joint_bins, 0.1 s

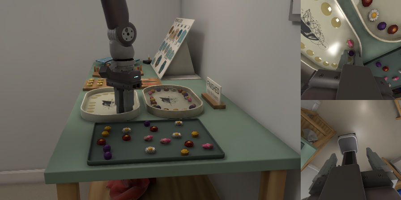R joints -17 10 23 123 0 24 17, 334 -106 234, 0 0 -100, 0 -100 0, 94. L joints 60 53 32 81 0 14 18, 259 527 21, 0 0 -100, 98 -20 0, 21. Torso joints 819. Base. Camera 708 -193 304, -43 86 -28, 89 45 -1

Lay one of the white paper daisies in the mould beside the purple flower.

128 128 128 128 128 128 128 255 128 125 128 131 128 129 128 57 128 128 128 128
